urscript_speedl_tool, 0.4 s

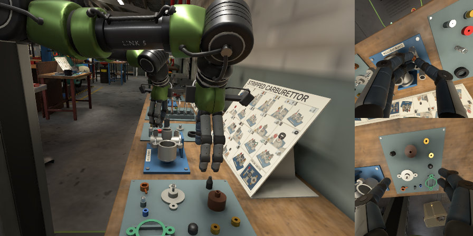R 66 184 399, 0 100 0, 7 0 -100, 99, tips 0 -59 145, 12 57 147, -12 57 147. L -55 235 715, -6 100 -4, 42 6 91, 0, tips 0 10 145, 12 -9 147, -12 -4 145. Base. Camera 331, 2 28 96, 100 -6 0

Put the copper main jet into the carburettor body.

speedl(in_tool([0.000, 0.000, 0.000, 0.00, 0.00, 0.00]), a=5) # right
rq_move(54) # right
set_thumb([0.000, 0.000, 0.000]) # right
set_index([0.000, 0.000, 0.000]) # right
set_middle([0.000, 0.000, 0.000]) # right
speedl(in_tool([-0.001, -0.005, 0.008, 0.00, 0.01, 0.01]), a=5) # left
rq_move(255) # left
set_thumb([0.000, 0.000, 0.000]) # left
set_index([0.000, 0.000, 0.000]) # left
set_middle([0.000, 0.000, 0.000]) # left
set_base([0.000, 0.000, 0.000])
